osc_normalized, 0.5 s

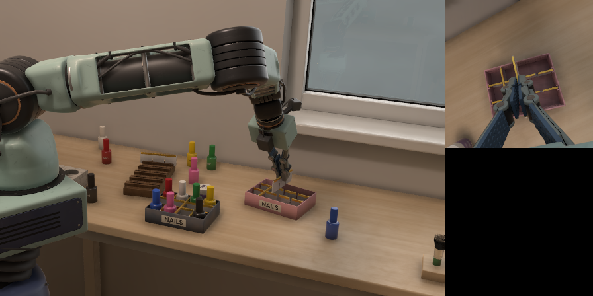R 695 -2 91, 47 14 -87, 27 -96 -1, 2. Camera -329 -894 637, 64 69 -34, 75 -66 4

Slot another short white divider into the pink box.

[-0.002, 0.001, -0.179, 0.000, 0.000, 0.000, 1.00]
